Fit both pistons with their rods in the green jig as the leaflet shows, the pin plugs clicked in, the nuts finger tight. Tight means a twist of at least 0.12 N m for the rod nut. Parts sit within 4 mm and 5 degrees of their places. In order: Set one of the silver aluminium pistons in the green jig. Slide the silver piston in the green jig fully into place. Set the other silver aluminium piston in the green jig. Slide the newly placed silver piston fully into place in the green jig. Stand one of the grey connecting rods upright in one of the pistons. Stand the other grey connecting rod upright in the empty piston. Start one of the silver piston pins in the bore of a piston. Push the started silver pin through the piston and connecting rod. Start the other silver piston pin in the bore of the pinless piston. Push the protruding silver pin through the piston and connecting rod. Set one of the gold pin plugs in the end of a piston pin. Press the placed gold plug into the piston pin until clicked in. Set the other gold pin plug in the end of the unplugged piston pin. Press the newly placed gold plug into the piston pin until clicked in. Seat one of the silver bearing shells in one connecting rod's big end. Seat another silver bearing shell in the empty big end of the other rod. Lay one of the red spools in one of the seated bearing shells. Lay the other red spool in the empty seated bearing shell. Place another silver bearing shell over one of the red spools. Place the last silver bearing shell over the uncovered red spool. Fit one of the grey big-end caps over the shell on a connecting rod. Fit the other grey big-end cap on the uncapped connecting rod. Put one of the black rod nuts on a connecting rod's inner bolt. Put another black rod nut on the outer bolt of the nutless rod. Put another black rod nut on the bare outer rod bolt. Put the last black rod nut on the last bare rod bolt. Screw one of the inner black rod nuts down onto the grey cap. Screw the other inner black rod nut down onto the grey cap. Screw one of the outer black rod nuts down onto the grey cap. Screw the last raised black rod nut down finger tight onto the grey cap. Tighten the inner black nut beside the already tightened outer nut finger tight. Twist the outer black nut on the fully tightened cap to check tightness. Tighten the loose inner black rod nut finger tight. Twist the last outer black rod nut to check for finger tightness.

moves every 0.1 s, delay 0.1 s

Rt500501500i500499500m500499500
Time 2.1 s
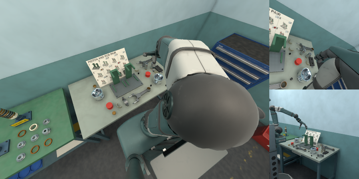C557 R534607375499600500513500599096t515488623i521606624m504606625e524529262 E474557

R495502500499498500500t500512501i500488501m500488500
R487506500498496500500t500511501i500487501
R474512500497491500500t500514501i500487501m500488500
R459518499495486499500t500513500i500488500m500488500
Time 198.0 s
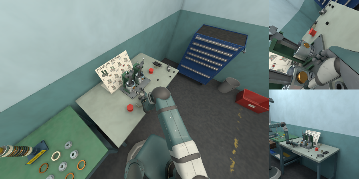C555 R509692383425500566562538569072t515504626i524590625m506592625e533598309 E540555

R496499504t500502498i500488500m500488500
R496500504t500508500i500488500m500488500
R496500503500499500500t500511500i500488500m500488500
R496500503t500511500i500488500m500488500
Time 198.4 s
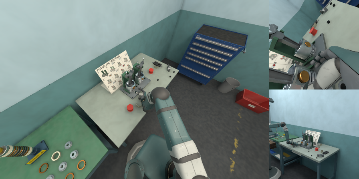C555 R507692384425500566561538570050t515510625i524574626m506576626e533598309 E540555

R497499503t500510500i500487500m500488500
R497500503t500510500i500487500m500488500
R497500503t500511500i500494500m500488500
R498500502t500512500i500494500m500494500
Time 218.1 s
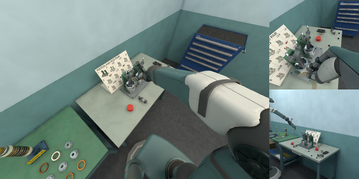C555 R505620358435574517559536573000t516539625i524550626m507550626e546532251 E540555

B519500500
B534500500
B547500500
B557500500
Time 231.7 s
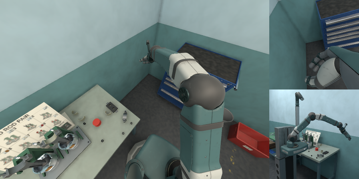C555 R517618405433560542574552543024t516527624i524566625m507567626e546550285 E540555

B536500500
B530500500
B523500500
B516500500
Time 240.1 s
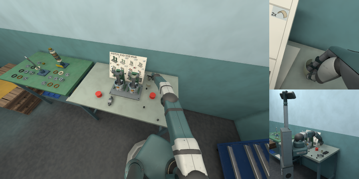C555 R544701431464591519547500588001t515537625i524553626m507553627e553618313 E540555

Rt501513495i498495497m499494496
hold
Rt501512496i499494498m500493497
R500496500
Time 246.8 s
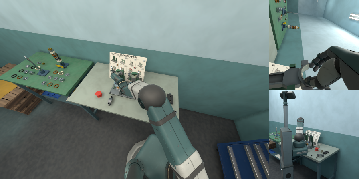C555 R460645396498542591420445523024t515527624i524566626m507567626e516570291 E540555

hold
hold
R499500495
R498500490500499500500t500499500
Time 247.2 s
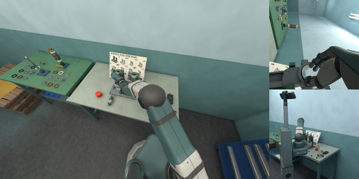C555 R460644396498542591420445524023t515528624i524566626m507567626e516570291 E540555

R497500488
R497500488500499500500
hold
R499500497
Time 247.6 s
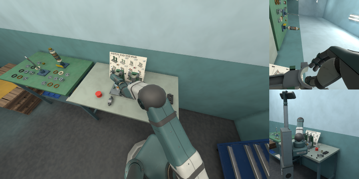C555 R459644392497542591419445522024t515527624i524566626m507567626e516569290 E540555

hold
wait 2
R499498491500499500500
R501498483499499500500
R516504477493501502500
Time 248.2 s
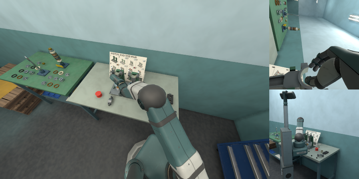C555 R458644390496542591419445522024t515527624i524566626m507567626e516567288 E540555

R534513477487504503500
R552521479481507504500m500500499
R561525481478510505500
R565527482477512506500
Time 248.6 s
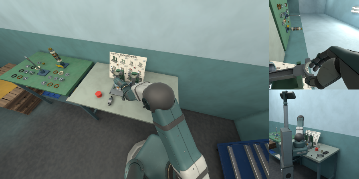C555 R473651381499559581424447537024t515527624i524566626m507566625e523558285 E540555

R566528484477514506500
R568529488477516506500
R569529491476518507500
R570529495476520508500
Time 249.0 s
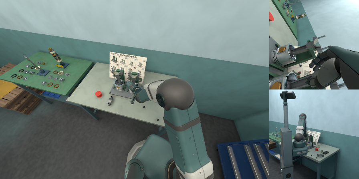C555 R500663373507581558439458567024t515527624i524566626m507566625e533554285 E540555

R571529499477522509500
R571530503477524509500
R571530505477525509500
R566527506480524509500
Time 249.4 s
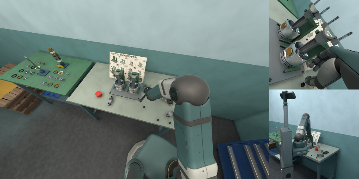C555 R527676372508596526469478592024t515527624i524566626m507566625e544555290 E540555

R559523505483522508500
R545517504487517506500
R531511503492511504500
R517506502496505502500
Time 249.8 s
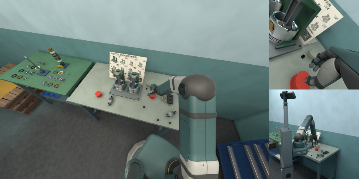C555 R547685373501600502497498600024t515527624i524566626m507566625e552560294 E540555

R507502501499502500500
hold
hold
R501499500
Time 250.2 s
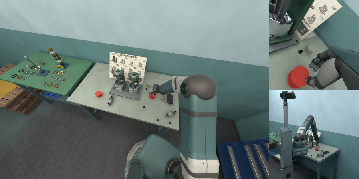C555 R550686373501600500500500600024t515527624i524566626m507566625e553560294 E540555

Rt500496501i500506501m499496498
Rt500484502i498519502m498484486
Rt500471501i495531501m499479470
Rt500467498i495531498m500483459
Rt501475497i494521496m501493465
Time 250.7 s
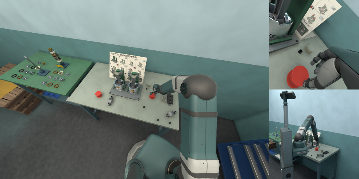C555 R550686373501600500500500600048t515507627i521592628m505547603e553560294 E540555

Ri496509497m501498483
Rm501499494
Rt500498499m500500497
Rt499509501i499495501
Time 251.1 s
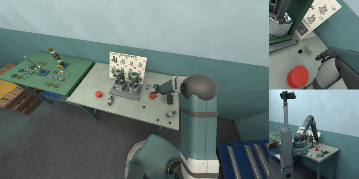C555 R550686373501600500500500600071t516489623i516606624m506543577e553560294 E540555

R501500501i499489501
R502500502t500509501i500492501m500500499
Rt500506500i500494500
Rt500504501i500497501
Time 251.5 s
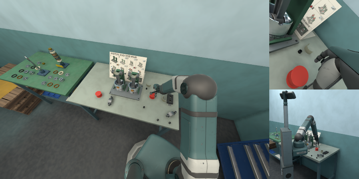C555 R551686373501600500500500600057t515498624i515596625m506544575e554561294 E540555

Rt500507501i500492501m500500498
Rt500501500i500498500m501500500
R500501500m500500501
R500507499m500500501
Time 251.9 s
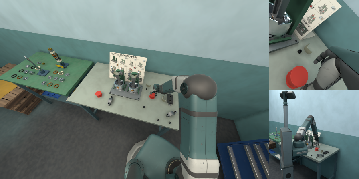C555 R551686373501600500500500600049t515503625i515590626m506544574e554561295 E540555

R499515499
R498524499
R498527499
R499525499
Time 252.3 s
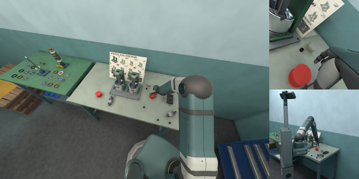C555 R550693373501600500500500600052t515501624i515592625m506544574e553566299 E540555

R500519499
R500511499
hold
hold
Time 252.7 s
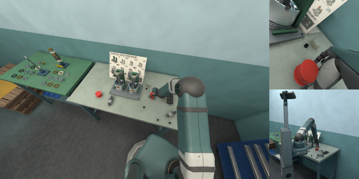C555 R550699373501600500500500600052t515501624i515592625m506544574e553570301 E540555

Rt500505500i500495500
hold
Rt500505500i500495500
Rt500505500i500495500
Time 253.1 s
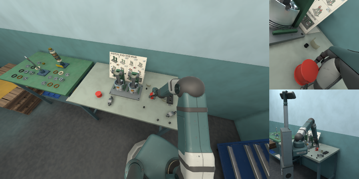C555 R550699373501600500500500600045t515506624i515587625m506544574e553570301 E540555

Rt500504500i500495500
Rt500504500i500495500
Rt500504500i500495500
Rt500504500i500495500
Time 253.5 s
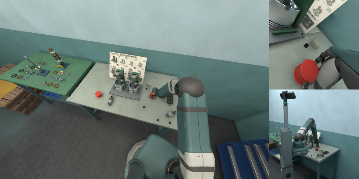C555 R550699373501600500500500600037t515510624i515582625m506544574e553570301 E540555

Rt500504500i500495500
Rt500499500i500499500
Rt500504500i500496500m500500499
Rt501509499i501491499m500500497
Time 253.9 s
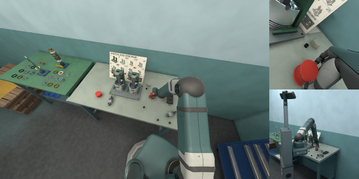C555 R550699373501600500500500600035t515511624i515579625m506544574e553570301 E540555

Rt501514499i501487499
Rm500500497
Rt500514498i501486498m500500497
Rt500514498m500500497
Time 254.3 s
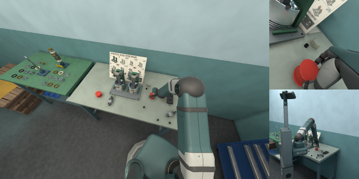C555 R550699373501600500500500600030t516515624i515576625m506544570e553570301 E540555

Rm500500497
R500499500i501487498m500500497
R500491500m500500497
R499481500500499500500
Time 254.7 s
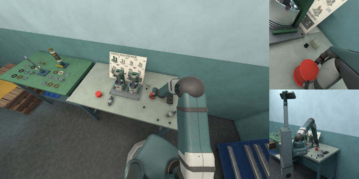C555 R550698373501600500500500600029t515516624i515575625m506544567e553569300 E540555

R495467499502496498500m500500497
R489458498505491495500
R476452496511481489500
R463452493516473483500m500501498
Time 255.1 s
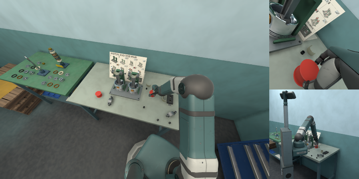C555 R545683373508599509486493599029t515516624i515575625m506544564e551558292 E540555

R456453492519469480500
R454454492521469478500
R454455492523470477500
R454456492524472477500
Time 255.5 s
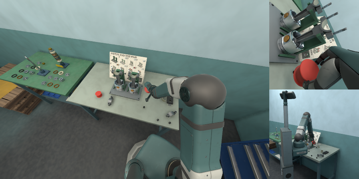C555 R529663371526586544441477578029t515516624i515575625m506545562e543548281 E540555

R454456493525473476500
R454457495527475475500
R455458498529478475500
R456461503531481475500
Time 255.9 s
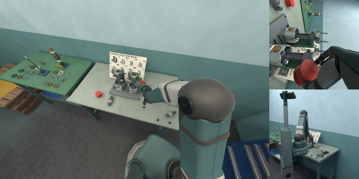C555 R510644370528552581412481543029t515516624i515575625m506545562e537543274 E540555

R460468514532485476500
R466477526532490477500
R478491533524496483500
R490501533515500489500
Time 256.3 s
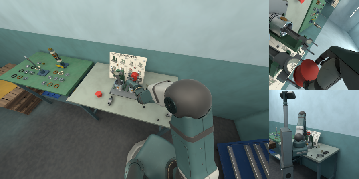C555 R497632380524506597403497524029t515516624i515575625m506545562e531550280 E540555

R499506528507501495500
R503507521502502498500
R503505512
hold
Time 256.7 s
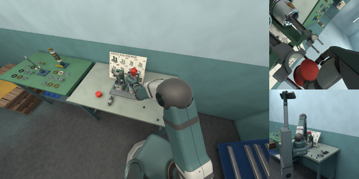C555 R497634389526499597403500526029t515516624i515575625m506545562e529556286 E540555

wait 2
R500500500
hold
R500502502497500497500
R500504503494500495500
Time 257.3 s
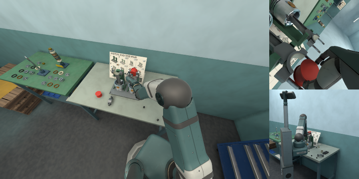C555 R497635389526500597403500526029t515516624i515575625m506545562e529556286 E540555

R500503502494500496500
hold
R500500500
hold
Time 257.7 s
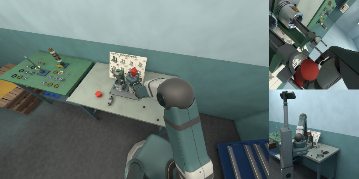C555 R497636390526504596404506526029t515516624i515575625m506545562e530555285 E540555

R500501500
R500504500
R500508500501500501500
R500511500
R500512500
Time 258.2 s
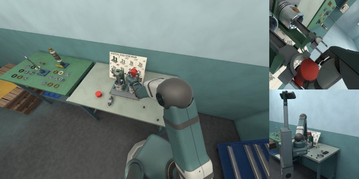C555 R497638390526504596404505526029t515516624i515575625m506545562e529557287 E540555

R500511500
R500509500
R500506500
hold
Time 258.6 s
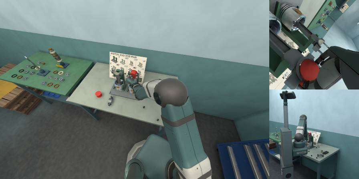C555 R497642390526504596404505526030t514515624i515575625m506545562e528560289 E540555

hold
hold
hold
Rt502510499i501490498
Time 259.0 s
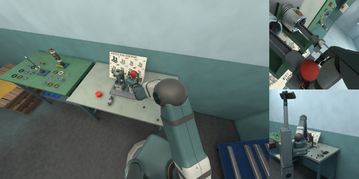C555 R497642390526504596404505526030t514516624i515575625m506545562e528560289 E540555

Rt500503500i500497500
Rt500499500i500501500
R501500500t499497500i500503500
Rt500497500i500503500
hold
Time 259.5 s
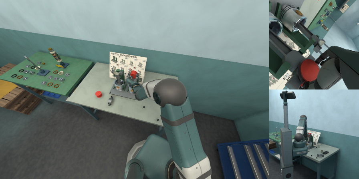C555 R497643390526504596404505526033t514513624i515578625m506545562e528560289 E540555

hold
hold
R500499500t500498500
R500494500i501502500
R500489500
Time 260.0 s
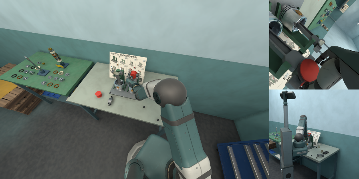C555 R497642390526504596404505526035t514512624i515579625m506545562e528559289 E540555

R500490500i500502500
hold
Ri499502500
Rt499498500
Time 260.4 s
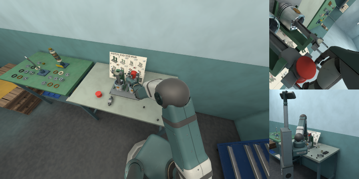C555 R497639390526504596404505526035t514512624i515579625m506545562e529558287 E540555

hold
R500499499t500493500i500509500m500500502
R498498492500499500500t501490500i500512500m500499506
R496496484500498500500m500498507
R491496474498497502500t501491500i500510500m500499507
R484498470495496507500t501497500i500503500m500500506
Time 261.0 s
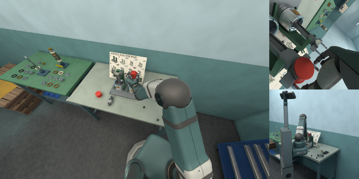C555 R496638386525504597403505524049t514503624i515591625m506543568e529555284 E540555

R473508478486497517500
R462518491478498526500m500500503
R454525500471501533500i500499500
R450528502467503535500m500500501
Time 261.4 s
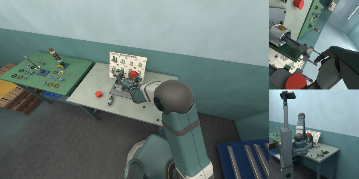C555 R483644379516531594404484522053t515501624i515593625m506543574e524555282 E540555

R448528502466506536500
R447530501465508535500
R447531501465510534500
R447532502465513533500
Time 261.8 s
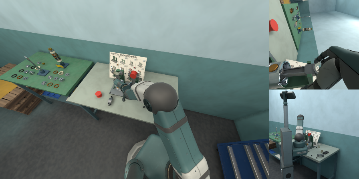C555 R462658379497575567423456546052t515501624i515592625m506543574e517563286 E540555

R447532502464515532500
R448533503464518530500
R448534502464520529500
R449535502466521527500
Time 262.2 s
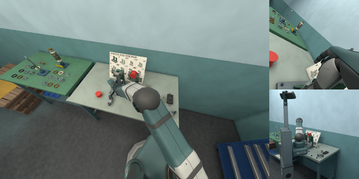C555 R440672379470591527457462582052t515501624i515592625m506543574e508578291 E540555

R454532502470521523500
R461528502474519519500
R472520501481515514500
R482513500488510509500
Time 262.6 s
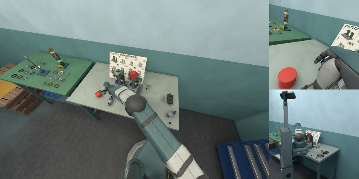C555 R421684379446584501491492599052t515501624i515592625m506543574e501596292 E540555

R491506500494505505500
hold
hold
hold
